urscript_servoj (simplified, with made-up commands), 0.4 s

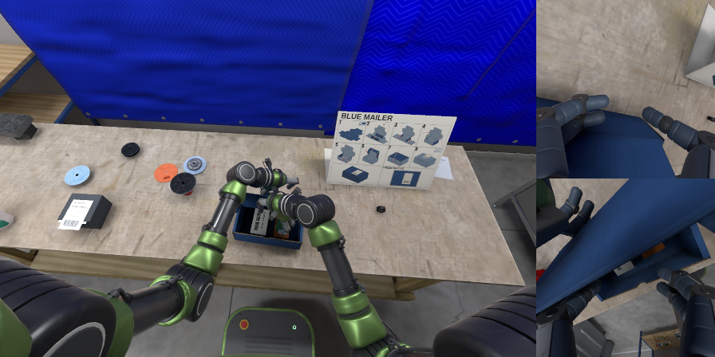R joints -23 -10 119 30 -64 148, 427 9 1043, 9 23 -97, -56 -79 -24, 76, tips 0 -42 146, 12 51 147, -12 51 147. L joints -15 10 84 54 -63 100, 574 -27 980, 23 -30 -93, 15 -93 34, 42, tips 0 29 129, 12 -28 131, -12 -32 131. Torso joints 800. Base. Head 3 57. Camera 101 3 1792, 54 3 -84, 5 -100 0
right: servoj([-0.4083, -0.1681, 2.0734, 0.5320, -1.1137, 2.5761])
right: rq_move(102)
right: set_thumb([0.000, -0.042, 0.146])
right: set_index([0.012, 0.051, 0.147])
right: set_middle([-0.012, 0.051, 0.147])
left: servoj([-0.2629, 0.1713, 1.4628, 0.9470, -1.1045, 1.7451])
left: rq_move(171)
left: set_thumb([0.000, 0.029, 0.129])
left: set_index([0.012, -0.028, 0.131])
left: set_middle([-0.012, -0.032, 0.131])
set_torso([0.800])
set_base([0.000, 0.000, 0.0000])
set_head([0.0498, 0.9999])

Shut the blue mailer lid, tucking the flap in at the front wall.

right: servoj([-0.4087, -0.1654, 2.0716, 0.5260, -1.1155, 2.5819])
right: rq_move(76)
right: set_thumb([0.000, -0.055, 0.145])
left: servoj([-0.2638, 0.1685, 1.4649, 0.9463, -1.0990, 1.7478])
left: rq_move(174)
left: set_middle([-0.012, -0.028, 0.131])
set_base([0.000, 0.000, -0.0002])
